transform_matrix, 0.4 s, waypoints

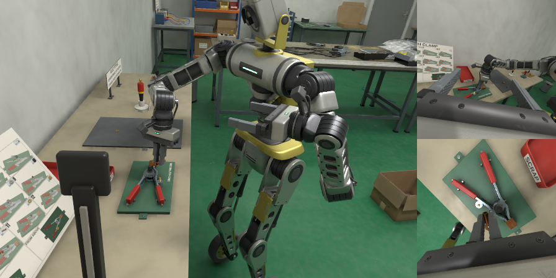R 448 -24 92, 13 5 -99, 54 -84 3, 11. L 332 241 346, 41 -91 -7, -91 -41 2, 110. Base. Camera 802 755 648, -51 -72 -48, -83 55 6
right matrix: 0.829 0.544 0.128 0.448 0.542 -0.839 0.049 -0.024 0.134 0.029 -0.991 0.092; gripper: 0.011
left matrix: 0.050 -0.911 0.410 0.332 -0.054 -0.413 -0.909 0.241 0.997 0.023 -0.070 0.346; gripper: 0.110
base: 0.000 0.000 0.000

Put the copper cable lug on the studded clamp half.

right matrix: 0.533 0.846 0.026 0.472 0.846 -0.533 0.011 0.022 0.023 0.016 -1.000 0.077; gripper: 0.000
left matrix: 0.050 -0.911 0.410 0.332 -0.054 -0.412 -0.910 0.241 0.997 0.024 -0.070 0.346
